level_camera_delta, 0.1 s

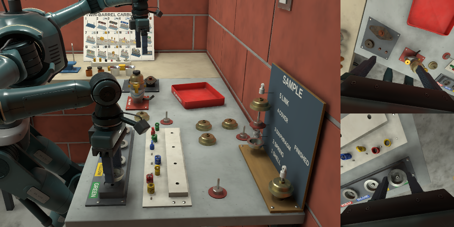R -135 442 648, 2 100 0, -14 1 -99, 49. L -119 299 1333, 0 100 0, 30 0 -96, 110. Base. Camera 504, 0 41 91, 100 0 0

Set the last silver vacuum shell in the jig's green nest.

R494506501500500500490 L500500500 B500500500
